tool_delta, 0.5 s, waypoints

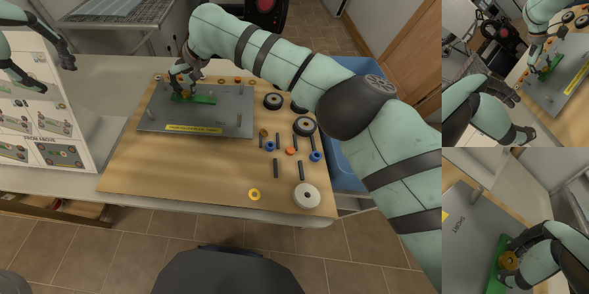R -117 335 398, 1 100 0, -90 1 43, 31, tips 12 18 104, 18 61 106, 4 61 106. L -260 151 228, 0 100 0, -29 0 -96, 42, tips 12 -12 104, 17 -66 105, 3 -67 105. Base. Head 7 42. Camera 394, -3 85 52, 100 4 0

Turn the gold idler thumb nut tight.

R501501501499501463501t500500500i500500500m500500500 L500500500500500500501t500500500i500501500 B500500500
